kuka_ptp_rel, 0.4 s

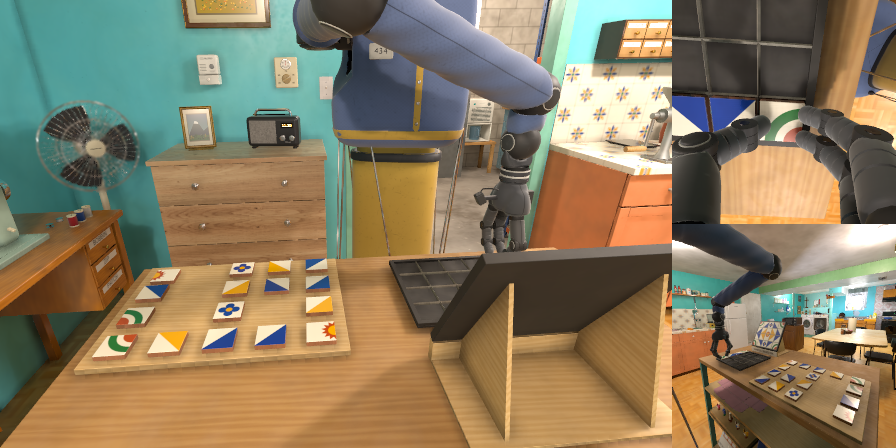R joints 90 -13 -113 111 -69 -9 18, 410 261 893, 0 0 -100, -97 -24 0, 28, tips 0 -26 176, 15 25 178, -15 25 178. Torso joints 822. Camera 1231 0 1296, -91 -15 -39, -16 99 -2

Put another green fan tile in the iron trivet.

PTP_REL {A1 0.13, A2 0.04, A3 0.15, A4 0.14, A5 -0.09, A6 0.11, A7 0.10}
GRIP(29.2)
SET_thumb({thumb_x 0.0, thumb_y -14.1, thumb_z 4.8})
SET_index({index_x 0.0, index_y 11.0, index_z 3.1})
SET_middle({middle_x 0.0, middle_y 11.1, middle_z 3.1})
